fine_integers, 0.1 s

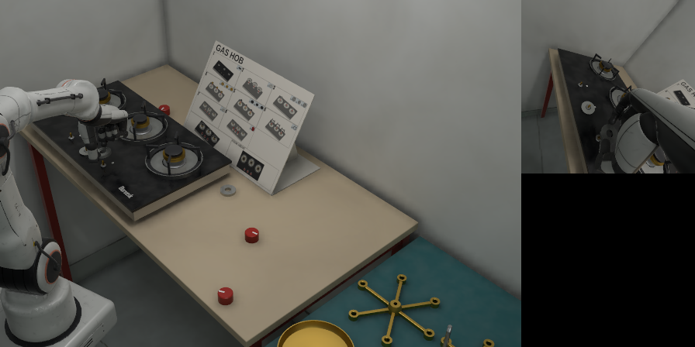R 500 177 102, 0 -1 -100, 93 37 0, 20, tips 24 39 155, 24 96 156, 9 64 91, -15 60 81, -31 59 74. Base. Camera -591 -940 1187, 69 39 -61, 49 -87 0
50040,17673,10225,17553,25967,-73,1981,2446,3870,15452,2389,9602,15610,912,6360,9103,-1463,5987,8126,-3096,5880,7388,0,0,0

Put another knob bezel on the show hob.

49826,18199,9266,17569,26033,40,470,2471,4173,15352,2390,9302,15509,914,6369,9104,-1491,6025,8091,-3038,5874,7381,-10,-14,1
